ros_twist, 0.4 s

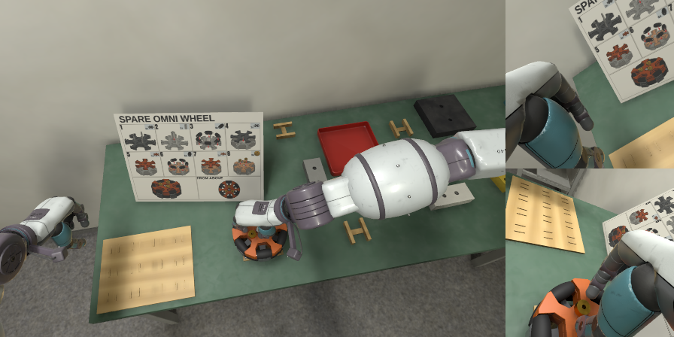R 661 71 892, 2 4 -100, 66 75 4, 14, tips 22 34 153, 23 82 154, 8 55 93. L 781 469 989, 0 0 -100, -97 24 0, 14, tips 21 -34 153, 23 -82 155, 8 -54 93. Base. Camera 397 148 1687, 48 -16 -86, -36 -93 -3

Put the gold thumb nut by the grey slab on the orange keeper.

right_twist: {linear: {x: 0.009, y: -0.124, z: 0.055}, angular: {x: -0.02, y: -0.01, z: 0.61}}
right_gripper: {position: 0.016}
right_thumb: {thumb_x: 0.000, thumb_y: -0.004, thumb_z: 0.000}
right_index: {index_x: 0.000, index_y: 0.002, index_z: 0.000}
right_middle: {middle_x: 0.000, middle_y: 0.000, middle_z: 0.000}
left_twist: {linear: {x: 0.000, y: 0.000, z: 0.000}, angular: {x: 0.00, y: 0.00, z: 0.00}}
left_gripper: {position: 0.014}
left_thumb: {thumb_x: 0.000, thumb_y: 0.000, thumb_z: 0.000}
left_index: {index_x: 0.000, index_y: 0.000, index_z: 0.000}
left_middle: {middle_x: 0.000, middle_y: 0.000, middle_z: 0.000}
cmd_vel: {linear: {x: 0.000, y: 0.000}, angular: {z: 0.000}}
